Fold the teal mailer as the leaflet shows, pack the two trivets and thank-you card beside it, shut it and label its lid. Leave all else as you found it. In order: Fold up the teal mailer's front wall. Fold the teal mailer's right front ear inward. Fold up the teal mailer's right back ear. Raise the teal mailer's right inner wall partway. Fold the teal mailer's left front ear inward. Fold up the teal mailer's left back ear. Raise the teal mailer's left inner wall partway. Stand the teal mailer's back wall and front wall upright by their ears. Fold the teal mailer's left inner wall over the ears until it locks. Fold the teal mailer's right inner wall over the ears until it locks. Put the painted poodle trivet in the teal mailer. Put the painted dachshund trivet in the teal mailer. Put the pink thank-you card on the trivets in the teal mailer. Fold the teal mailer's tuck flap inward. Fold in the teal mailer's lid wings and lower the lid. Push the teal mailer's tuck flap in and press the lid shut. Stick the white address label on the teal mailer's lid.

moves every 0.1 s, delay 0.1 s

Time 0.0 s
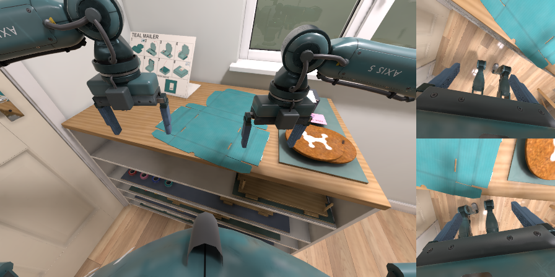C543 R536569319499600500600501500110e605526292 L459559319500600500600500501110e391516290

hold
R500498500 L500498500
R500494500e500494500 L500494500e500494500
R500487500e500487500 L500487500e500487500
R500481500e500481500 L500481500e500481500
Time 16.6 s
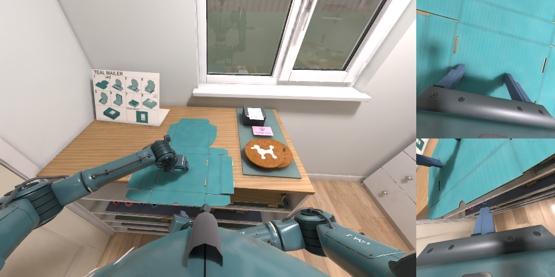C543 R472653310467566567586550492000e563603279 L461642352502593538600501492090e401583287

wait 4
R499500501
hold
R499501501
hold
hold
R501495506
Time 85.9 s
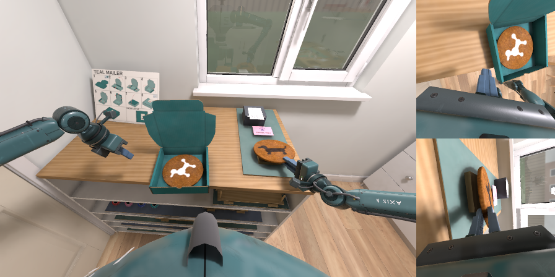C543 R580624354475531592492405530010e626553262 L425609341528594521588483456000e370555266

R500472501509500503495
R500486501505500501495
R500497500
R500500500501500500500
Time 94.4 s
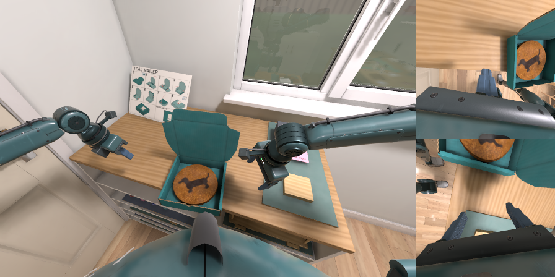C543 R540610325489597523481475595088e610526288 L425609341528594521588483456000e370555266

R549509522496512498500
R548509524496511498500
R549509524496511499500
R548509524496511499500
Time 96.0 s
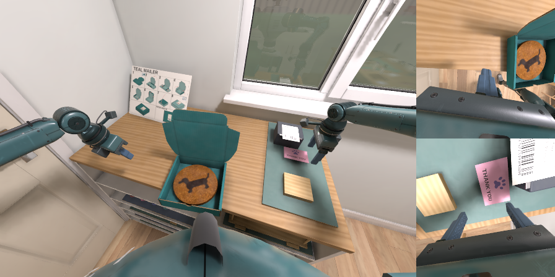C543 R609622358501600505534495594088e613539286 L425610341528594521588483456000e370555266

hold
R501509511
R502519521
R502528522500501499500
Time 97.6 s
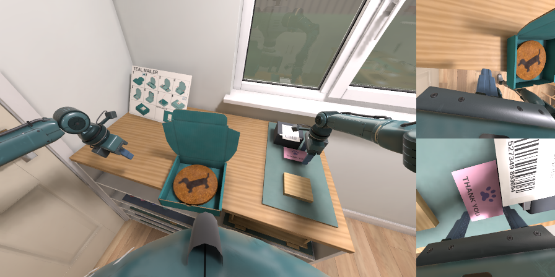C543 R609636366502600505535495594074e602550295 L425610341528594521588483456000e370555266

R500483496
R497477488e517477489
R496484488e514481489
R497493494
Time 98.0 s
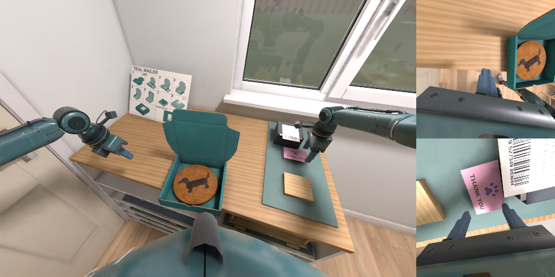C543 R609628363502600505535494594071e606544292 L425610341528594520588483456000e370555266

R499500499
hold
hold
R501504506499499501517
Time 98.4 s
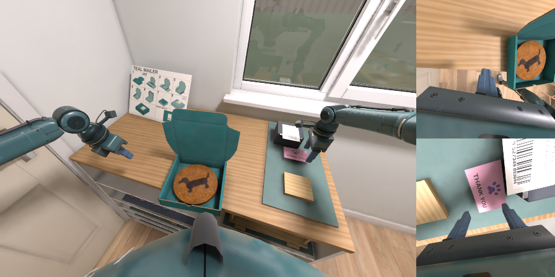C543 R608628362502600505535495594071e608542291 L425609341528594521588483456000e370555266

R501509511498498501500
R501514510498498501500
R501515505
R501515501
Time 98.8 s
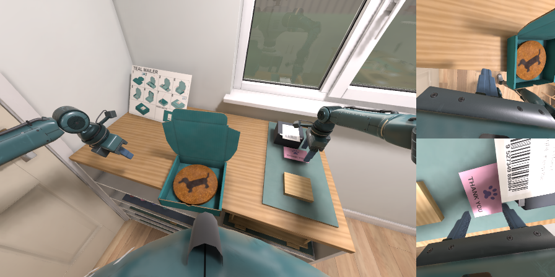C543 R609632366501600503533497594071e603546295 L425609341528594521588483456000e370555266

R500513501
R500509501
hold
hold
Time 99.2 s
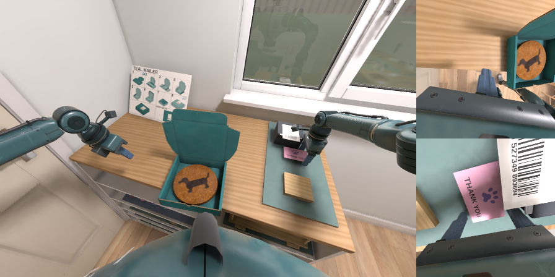C543 R609636366501600503533497594088e601551296 L425609341528594521588483456000e370555266

R500500499500500500483
hold
hold
hold
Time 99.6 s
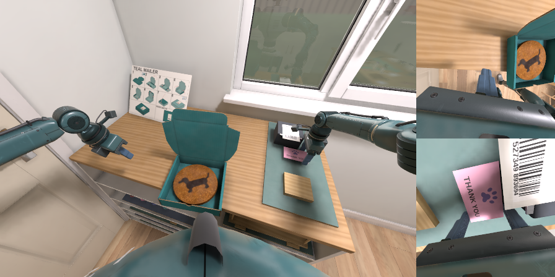C543 R609636366501600503533497594074e601551296 L425609341528594521588483456000e370555266

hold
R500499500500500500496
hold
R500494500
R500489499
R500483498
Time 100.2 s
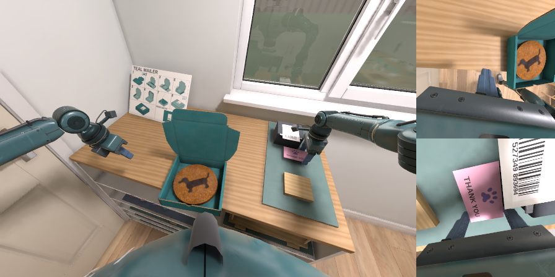C543 R609635366501600503533497594074e601550296 L425609341528594521588483456000e370555266

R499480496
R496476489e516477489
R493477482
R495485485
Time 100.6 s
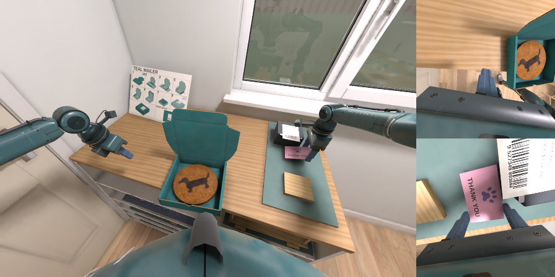C543 R608627364501600503532497595075e606543293 L425609341528594520588483456000e370555266

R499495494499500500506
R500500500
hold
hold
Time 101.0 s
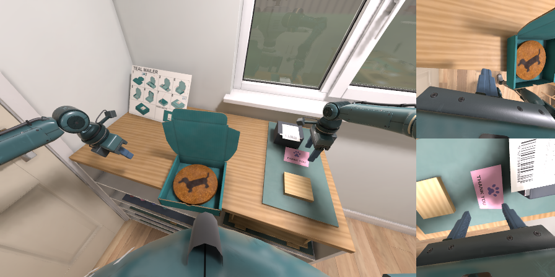C543 R607623360501600502533497595071e610539290 L425609341528594521588483456000e370555266

hold
R499501501502507501539
R497502501503515502500
R497502501504518502500
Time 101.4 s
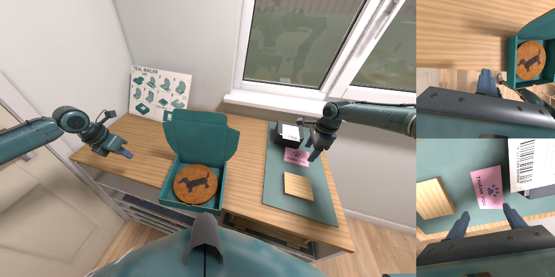C543 R607623360501600503536497593079e610539289 L425609341528594521588483456000e370554266

R496502502504518502500
R496502502505518502500
R497503502505518503500
R498503502504518503500
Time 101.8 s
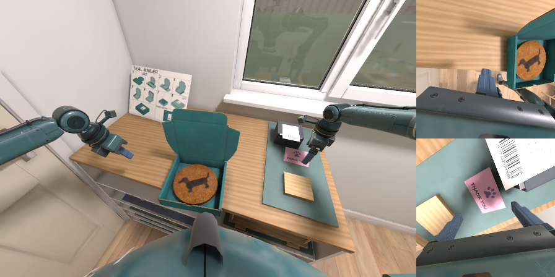C543 R605624361499600509559493580110e612539287 L425609341528594521588483456000e370554266

R497503502504518503500
R496502501504518502500
R497502501504518502500
R497502502504518502500
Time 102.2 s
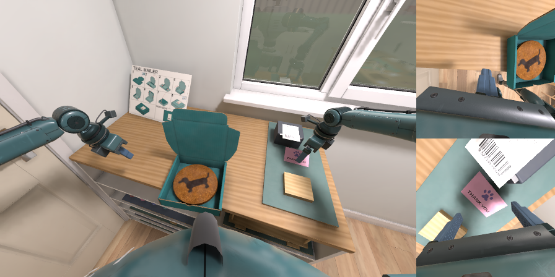C543 R604625362498599515578492561110e613540285 L425609341528594521588483456000e370555266

R498502502504518502500
R497502502505519503500
R497502502505518503500
R498502501504518502500
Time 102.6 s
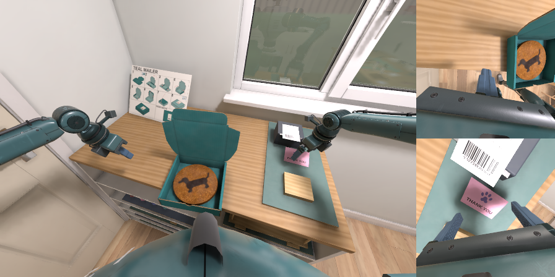C543 R603626363499598522592492538110e615539284 L425609341528594521588483456000e370555266

R498502502504518502500
R498502502504518502500
R498502502504518503500e502505497 Le500500500
R498502501504518503500
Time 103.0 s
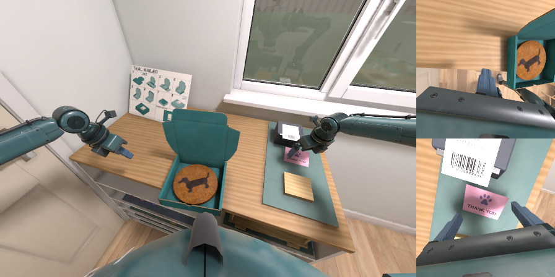C543 R602627363502596527599494512110e615539283 L425609341528594521588483456000e370555266

R498502501504518502500
R498502502504519502500
R497502502505519502500
R498502501505518502500
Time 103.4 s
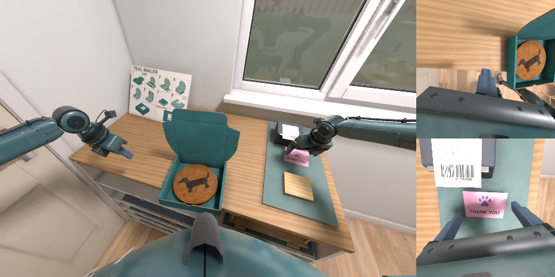C543 R601627364506595531599498485110e616541283 L425609341528594521588483456000e370555266

R499502501504517502500
R499501501502511502500
R499500500501504501500
R500500500
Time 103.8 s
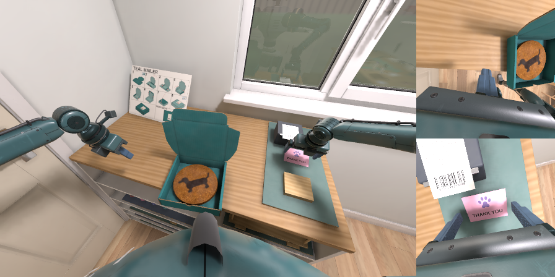C543 R600628364511593534593503464110e615541283 L425609341528594521588483456000e370555266

hold
hold
hold
R501507501501500500500
R502514502502499500500
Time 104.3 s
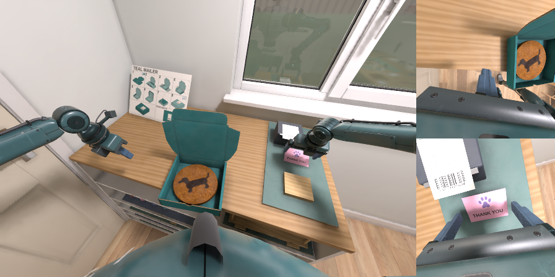C543 R600628364511593535593503463110e615541283 L425609341528594521588483456000e370555266

R502516503
R501512504
R501510504
R501509504
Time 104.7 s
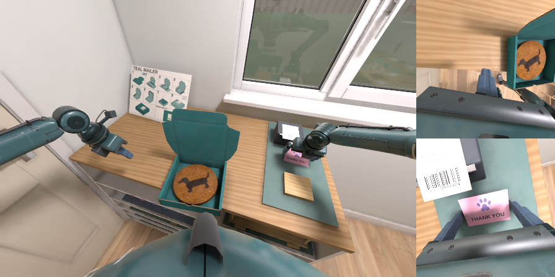C543 R601634366510593536593504464110e614544284 L425609341528594521588483456000e370555266

hold
R500502501
hold
R500500500500500500493
